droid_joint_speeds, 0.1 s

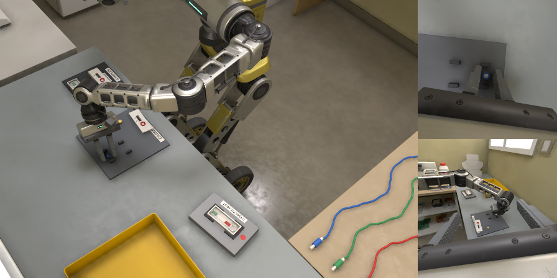R joints 42 40 0 131 -79 73 -22, 365 -111 329, 31 93 -19, 92 -25 28, 110. L joints 88 17 -99 65 -106 99 134, 552 188 27, 3 44 -90, 100 -7 0, 24. Torso joints 319. Base. Camera 830 944 1141, -41 -45 -79, -81 59 8

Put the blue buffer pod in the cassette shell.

[0.00, 0.00, 0.00, 0.00, 0.00, 0.00, 0.00, 0.00, 0.00, 0.00, 0.00, 0.00, 0.00, 0.00, 0.00, 0.91, 0.000, 0.000, 0.000, 0.00]
